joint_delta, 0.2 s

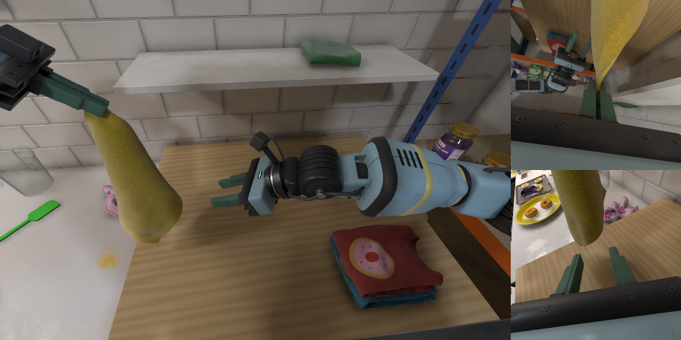R joints 91 38 -85 116 -114 30 11, 460 32 1027, 27 83 -48, 95 -31 0, 40. L joints 142 58 -109 98 144 -64 127, 489 201 1221, 10 -74 -67, 99 11 3, 3. Torso joints 470. Base. Head -6 45. Camera 152 -8 1392, 71 -7 -70, -10 -99 0

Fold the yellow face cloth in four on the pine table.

R500500500500501500499500 L509474499479487459494497 B500500500
